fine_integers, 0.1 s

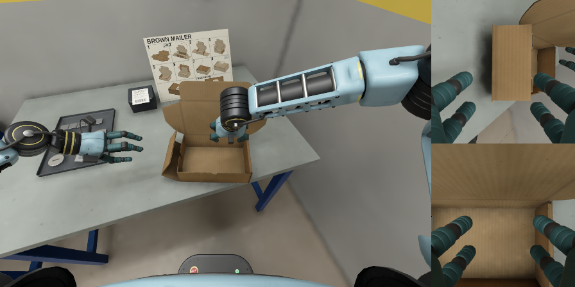R 505 -38 1000, 43 -1 -90, -1 -100 1, 62, tips 19 -39 131, 19 39 131, -19 39 131, -19 -39 131. L 441 268 1003, 35 -69 -64, -1 -68 73, 62, tips 18 39 131, 19 -39 131, -19 -39 131, -19 39 131. Base. Head 0 52. Camera 130 7 1434, 61 0 -79, 0 -100 0
50468,-3846,99976,30567,-73,6947,6161,1853,-3921,13108,1857,3860,13117,-1857,3859,13101,-1857,-3941,13126,44114,26756,100321,22916,1638,4168,6230,1806,3917,13109,1857,-3933,13129,-1857,-3905,13090,-1857,3925,13104,0,0,0,-10,9088

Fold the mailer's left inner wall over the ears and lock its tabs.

50352,-3964,99993,30601,-93,6953,6158,1854,-3938,13130,1857,3803,13132,-1857,3893,13102,-1857,-3903,13125,44052,26599,100398,22940,1622,4197,6208,1843,4000,13118,1857,-3917,13123,-1857,-3936,13092,-1857,3927,13100,566,1372,-246,-7,9086
